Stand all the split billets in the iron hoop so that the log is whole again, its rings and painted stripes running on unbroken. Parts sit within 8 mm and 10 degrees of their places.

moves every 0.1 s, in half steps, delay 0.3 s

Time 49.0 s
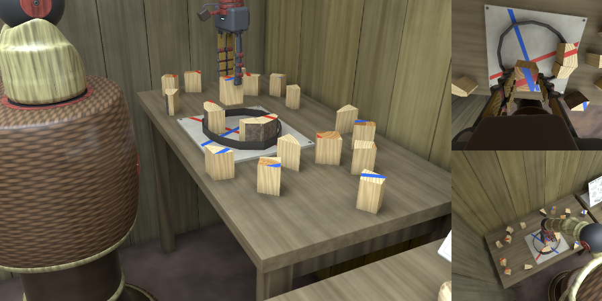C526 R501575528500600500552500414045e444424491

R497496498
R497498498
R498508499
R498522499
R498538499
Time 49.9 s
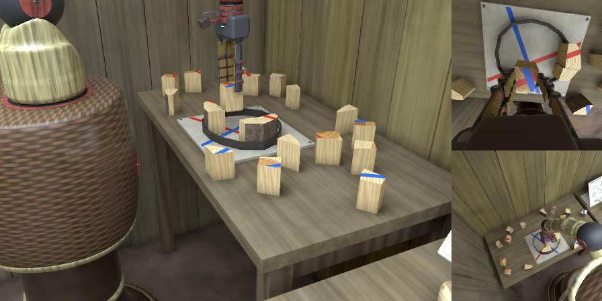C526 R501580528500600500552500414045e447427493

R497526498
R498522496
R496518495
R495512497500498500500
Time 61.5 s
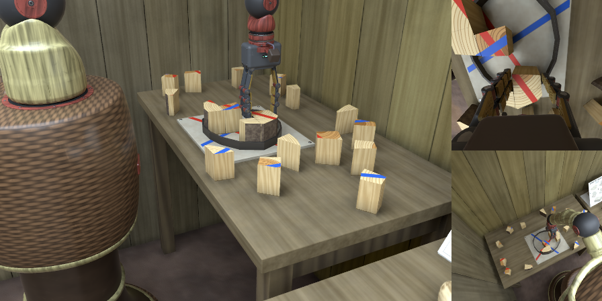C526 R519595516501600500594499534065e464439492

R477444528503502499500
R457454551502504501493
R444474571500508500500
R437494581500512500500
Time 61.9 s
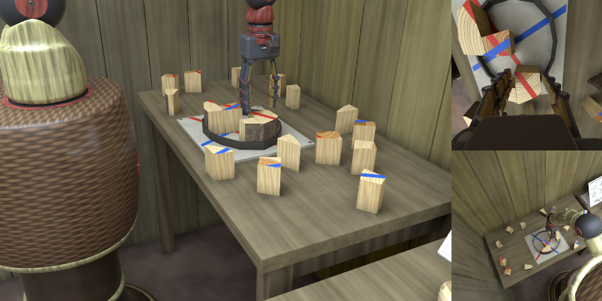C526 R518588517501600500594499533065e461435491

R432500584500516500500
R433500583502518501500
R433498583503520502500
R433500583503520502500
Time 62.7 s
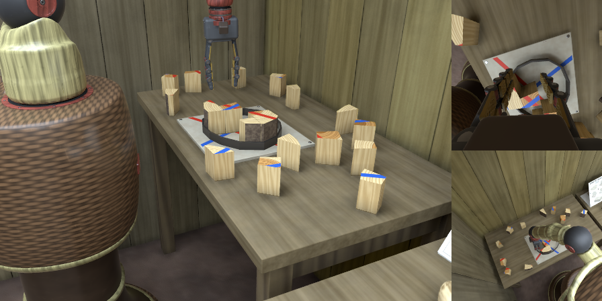C526 R493584552501600500599499512058e446432505

R433498583502520501500
R434498586503520502500
R435498584503520502500
R435498584502520501500
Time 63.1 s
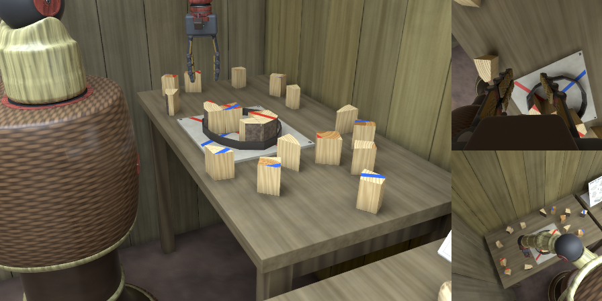C526 R479585570501600499600499497058e440434515

R433498583502520501500
R433498583502518501500
R436498582502514501500
R439500574502512501500
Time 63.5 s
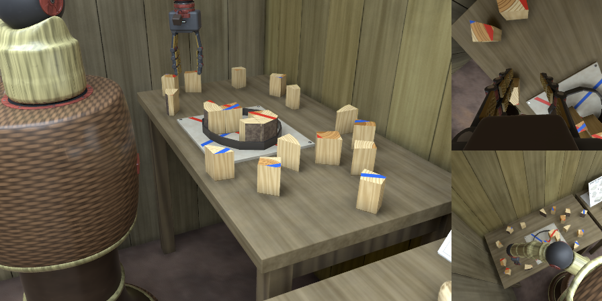C526 R465585589501600499598499482058e433437524

R448500564
R461504548
R476514529502502501500
R486518514
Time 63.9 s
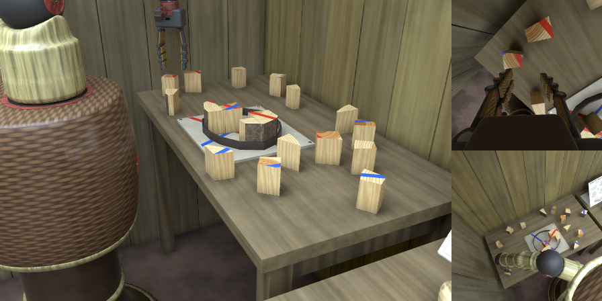C526 R452585606501600499596499472058e427442534

R495510504502500501500
hold
hold
hold
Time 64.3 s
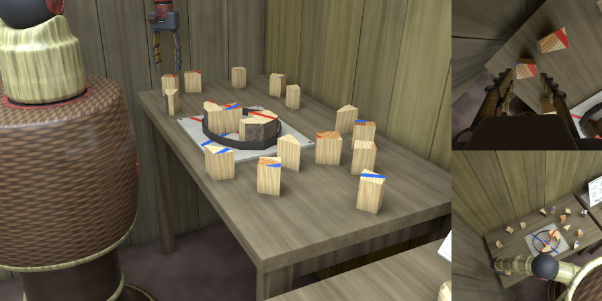C526 R448589613501600499596499471058e425446539

hold
R498508499
R498522499
R498530499
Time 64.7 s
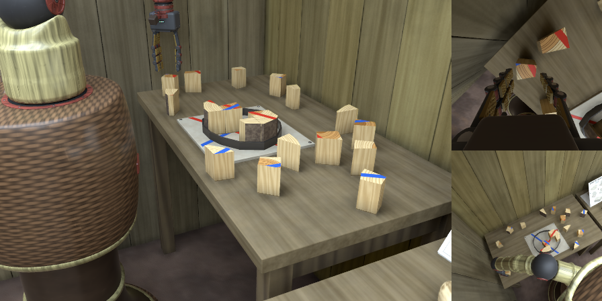C526 R448589613501600500596499471058e425446540

R498528499
R498522496
R498516496
hold
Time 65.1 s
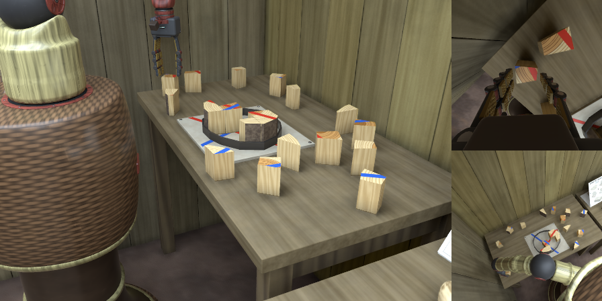C526 R448594613500600500596500471058e425449542

hold
R498496499500500500485
hold
hold
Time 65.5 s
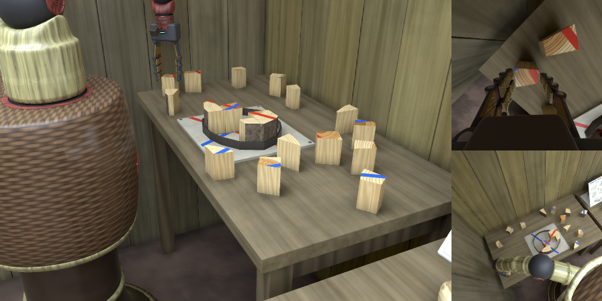C526 R448598613500600500596500471058e426452543

hold
hold
hold
hold
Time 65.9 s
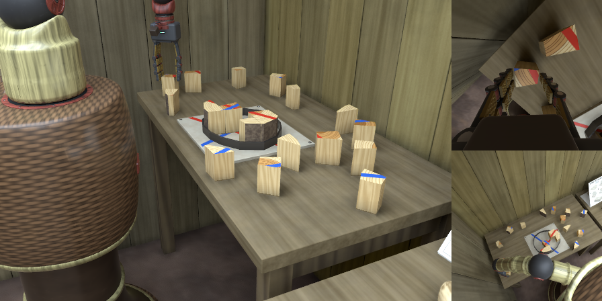C526 R448598613500600500596500471054e426452543

hold
R499492497
R501474496
R502450494
R508426481502498501500
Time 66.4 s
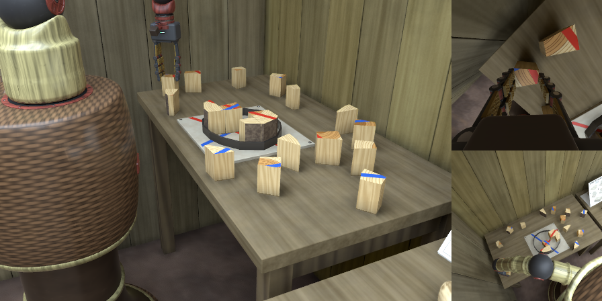C526 R447598613500600500596500471047e426452543

R517412468500494500500
R529416449500490500500
R539428434498486499500
R548448421498482499500
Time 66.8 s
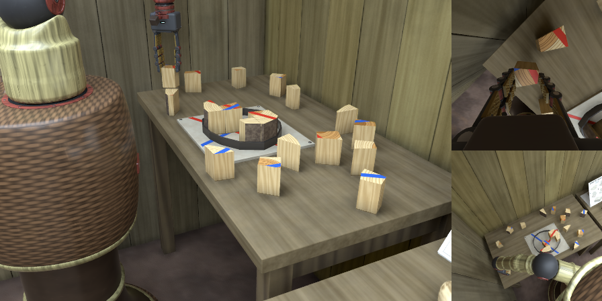C526 R449587610500600501596500472047e425446538

R551462416498478499500
R553476410498476499500
R554484408498476499500
R554490408498476499500
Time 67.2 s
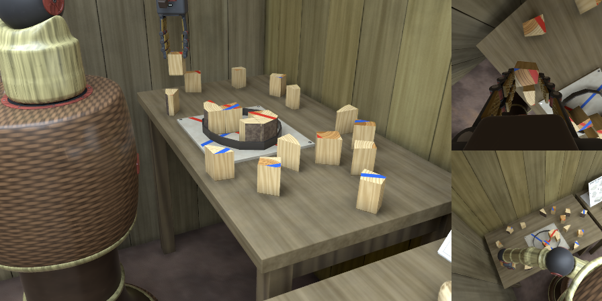C526 R458573596500600501599500484047e426434525

R554494408498476499500
R554496408498476499500
R554496408498476499500
R555496409498476499500
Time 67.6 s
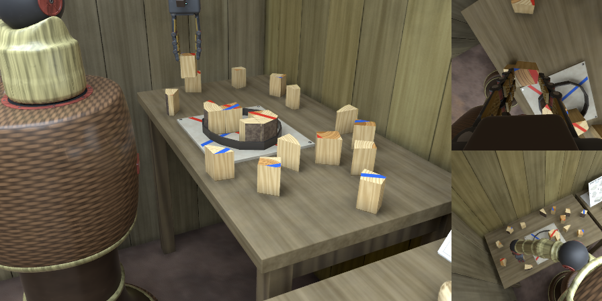C526 R469571577500600501600500502047e430428513

R555498407498476499500
R555498407498476499500
R556498408498476499500
R555498409498478499500
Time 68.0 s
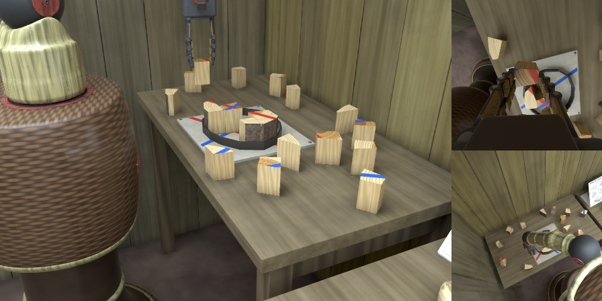C526 R481571557500600501598500519047e434425503

R554498408499478497500
R553496410498482496500
R552496414497486498500
R547500426498490499500
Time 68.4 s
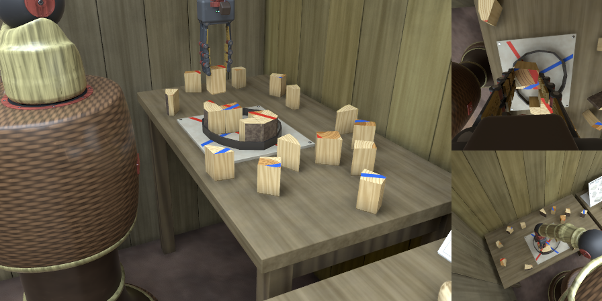C526 R492571538500600501593500536047e438423494

R537508441
R524516461
R512520479
R503514492
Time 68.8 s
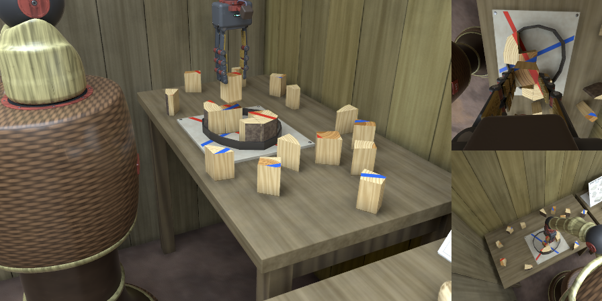C526 R502571521500600501590500544047e441423487

hold
hold
hold
R499510497
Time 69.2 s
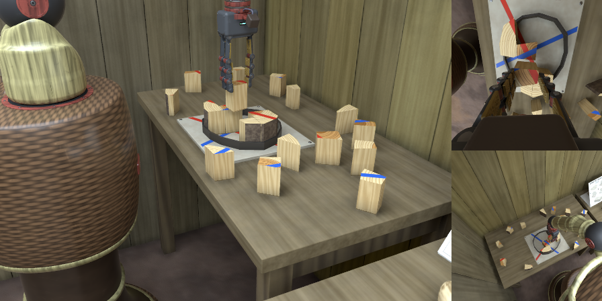C526 R504575517500600500590499545047e445424486

R498524499
R498542499
R498550499
R499546497500500500500
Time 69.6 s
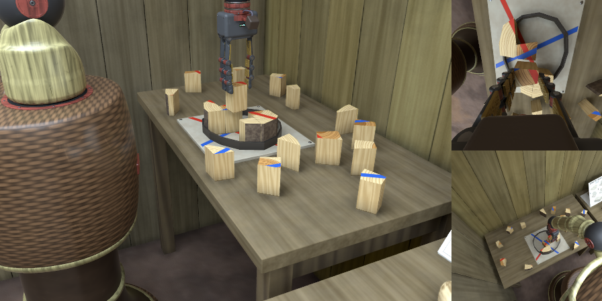C526 R504577517501600500590499544047e445425486

R497536498
R498530499
R498528499
R497524501
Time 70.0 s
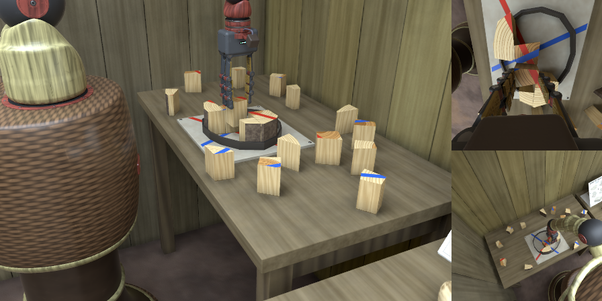C526 R505587517500600500590500544047e452430490

R497518501
R497510501
R498504499
hold
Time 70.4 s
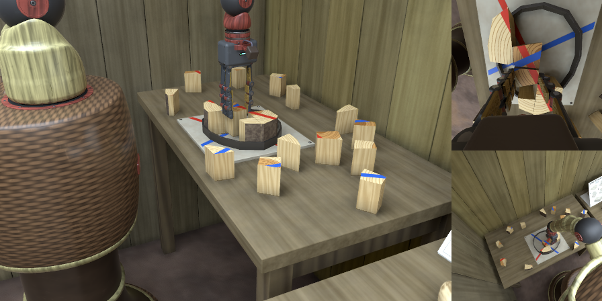C526 R504594518500600500590500544047e456434492

R499500497
hold
hold
R498496499
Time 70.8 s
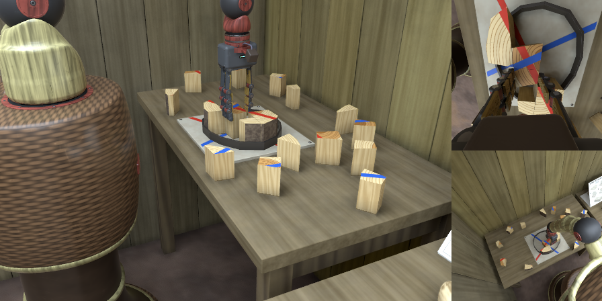C526 R504595518500600500590500544047e457435493

hold
hold
hold
R499498497500500500510
R499498497500500500505
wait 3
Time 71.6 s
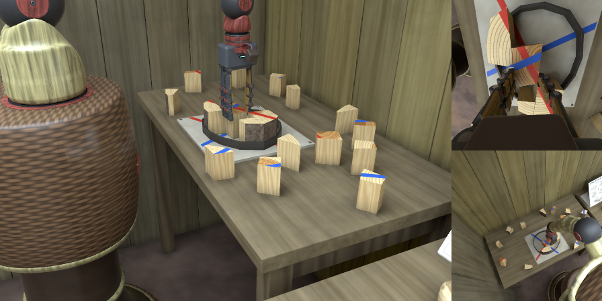C526 R504595518500600500590500544047e457435493

hold
R498494499
R497480498
R498460496
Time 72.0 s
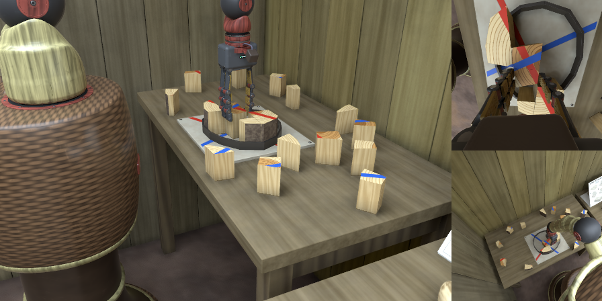C526 R504595518500600500590500544052e457436493

R520446499500504500500
R548444503500510500488
R578462506500524500500
R597486509500540500500
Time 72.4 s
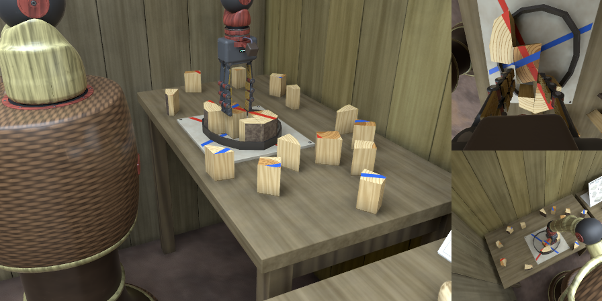C526 R505590518500600500590500544052e454433491

R607500509500552500500
R609500510500558500500
R608496507499558497500
R605498508499558497500
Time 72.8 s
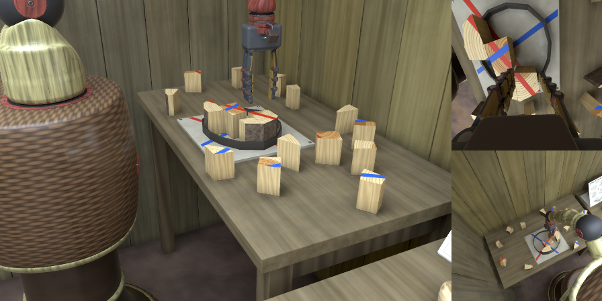C526 R522584519500600500597501523051e459434491

R607498509501558498500
R609498510502558497500
R607498509501556496500
R601500507499552497500
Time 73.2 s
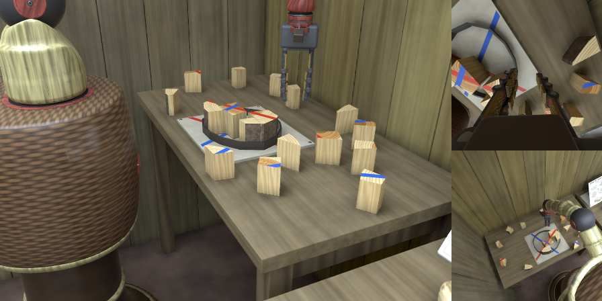C526 R546585521499600499598501480040e472443492

R592500506501540498500
R578502506501524498500
R553508504501512498500
R531518501
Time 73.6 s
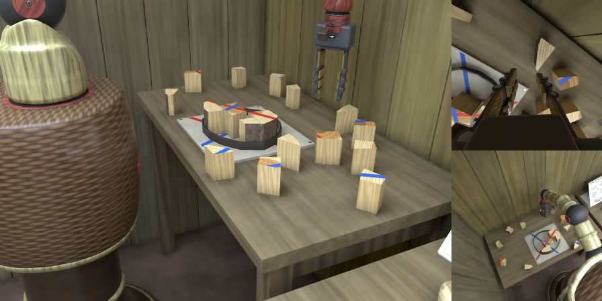C526 R569586523499600499582500443040e485455494

R513514499
hold
R498496499
hold
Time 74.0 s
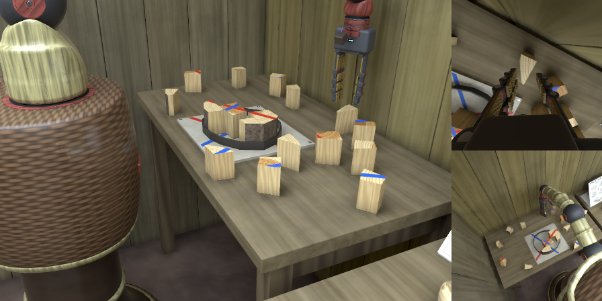C526 R580589524499600500577501436040e493466495

hold
R498506499
R498516499
R496526499
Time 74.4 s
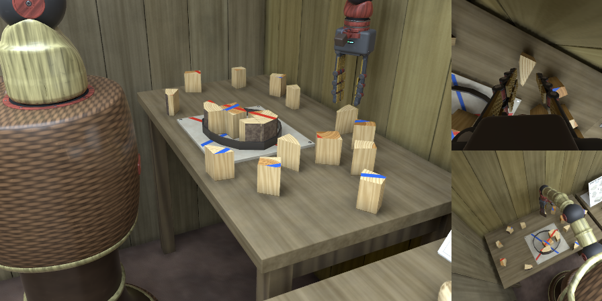C526 R580589524500600500577500437040e493466495

R496530499
R497526498499500497500
R499516497499500497485
R498506499
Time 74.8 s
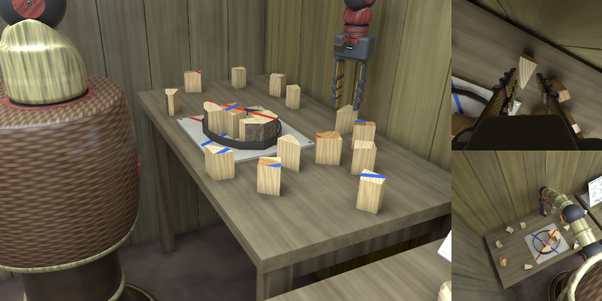C526 R580594524499600500577500437040e494468495

hold
hold
R498496496
hold
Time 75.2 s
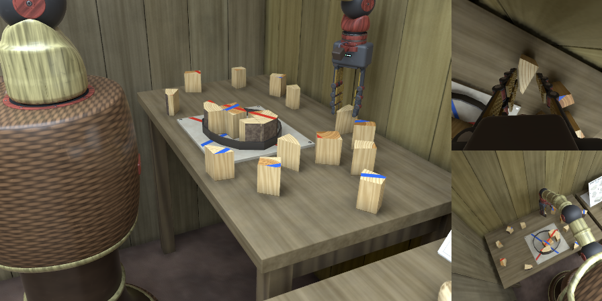C526 R580598524500600499577499437040e495471496

hold
hold
hold
R497480498
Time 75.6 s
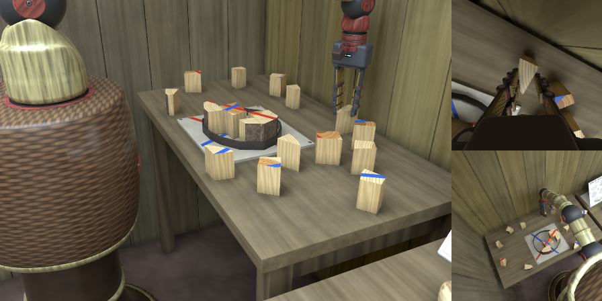C526 R580598524500600500577499437030e495471496

R495456497
R484428494500494500500
R467410488500484500500
R446412483500466500500
R426422477499448502500
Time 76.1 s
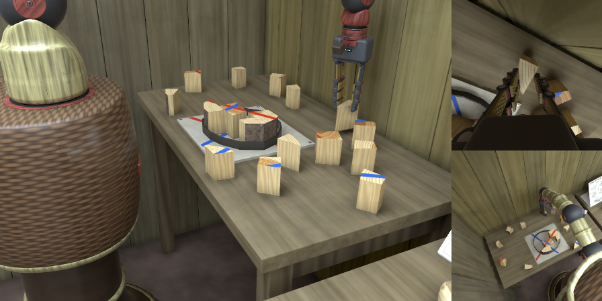C526 R579592524501600500578499437030e494468495

R411444475499436502500
R403460472501430503500
R396474469501426503500
R394482468499426502500
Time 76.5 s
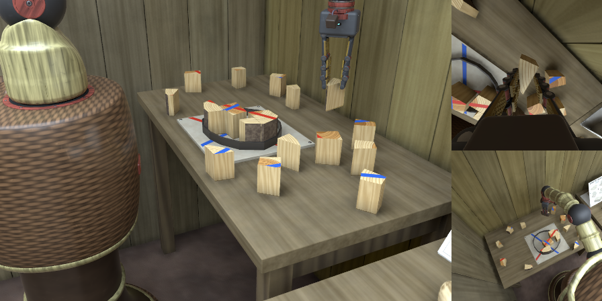C526 R567576521502600500593498462030e483451492

R393490470499426502500
R392494471499426502500
R393496470499426502500
R393496470499428502500
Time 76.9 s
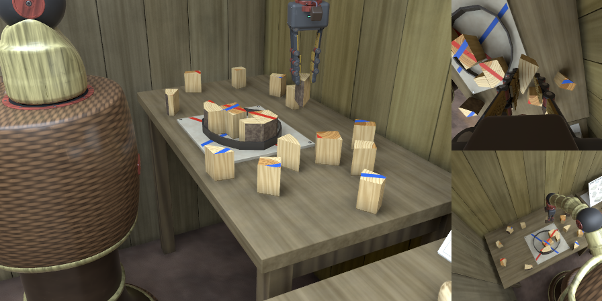C526 R545571515502600500599498516030e468437487

R395496471499432502500
R397496470499440502500
R408500472499456502500
R425504476501476503500
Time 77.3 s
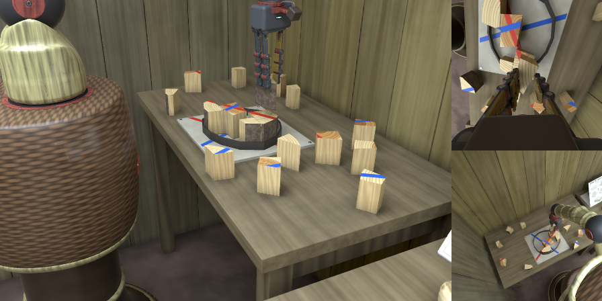C526 R522571509501600500576499564030e453427483

R446512483501490503500
R471520490
R488516497
R497506498
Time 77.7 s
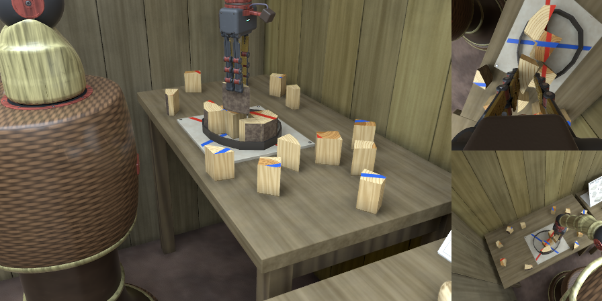C526 R503572504501600500556499583030e441422479

hold
hold
hold
hold
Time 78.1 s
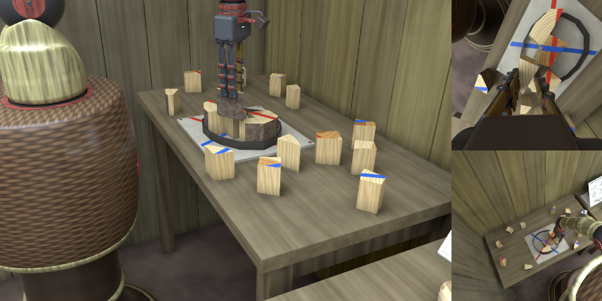C526 R501575504500600500555500583030e441423480

R498500499
R497506498503500499500
R498510496
R498516496
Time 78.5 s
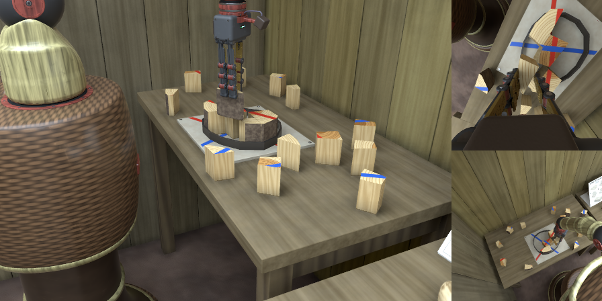C526 R501575504500600500556500583030e441423479

R498532499
R498548499
R499548502
R499538504
